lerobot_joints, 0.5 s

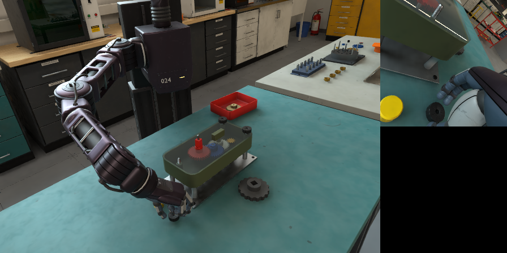R joints 85 37 -96 56 128 -66 -74, 588 -174 22, 0 0 -100, 15 99 0, 33, tips 12 17 104, 20 62 105, 5 62 106, -8 34 56, -18 33 50. Torso joints 602. Camera 1030 -274 518, -81 29 -51, 37 93 -6
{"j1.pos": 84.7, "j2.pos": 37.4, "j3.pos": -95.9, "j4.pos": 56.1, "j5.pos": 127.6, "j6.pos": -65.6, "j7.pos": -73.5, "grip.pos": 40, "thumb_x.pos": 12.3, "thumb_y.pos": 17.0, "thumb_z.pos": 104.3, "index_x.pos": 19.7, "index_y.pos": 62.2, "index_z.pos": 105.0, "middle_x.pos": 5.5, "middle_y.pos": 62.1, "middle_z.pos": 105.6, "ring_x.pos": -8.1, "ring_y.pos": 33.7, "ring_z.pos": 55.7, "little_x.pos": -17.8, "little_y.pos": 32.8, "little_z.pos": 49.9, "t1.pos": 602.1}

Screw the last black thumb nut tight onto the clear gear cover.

{"j1.pos": 83.7, "j2.pos": 37.1, "j3.pos": -95.7, "j4.pos": 55.5, "j5.pos": 127.4, "j6.pos": -65.2, "j7.pos": -74.3, "grip.pos": 24, "thumb_x.pos": 12.4, "thumb_y.pos": 22.5, "thumb_z.pos": 104.4, "index_x.pos": 19.7, "index_y.pos": 53.6, "index_z.pos": 105.0, "middle_x.pos": 5.5, "middle_y.pos": 57.7, "middle_z.pos": 105.1, "ring_x.pos": -8.2, "ring_y.pos": 33.5, "ring_z.pos": 54.8, "little_x.pos": -17.7, "little_y.pos": 32.8, "little_z.pos": 50.0, "t1.pos": 602.1}
